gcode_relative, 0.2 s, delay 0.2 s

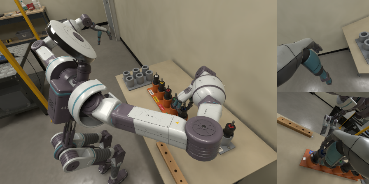R 532 -419 166, 0 -1 -100, -88 48 -1, 40, tips 21 27 153, 34 88 154, 8 86 154. L 604 587 330, 0 0 -100, -100 0 0, 119, tips 22 14 152, 30 -130 154, 6 -130 154. Camera -47 -740 916, 44 59 -68, 74 -66 -10

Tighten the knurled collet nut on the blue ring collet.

T1 G91 G1 X0.3 Y0.7 Z0.0 A-0.1 B-0.1 C-23.5 S24.9
T2 G91 G1 X-0.2 Y0.2 Z0.0
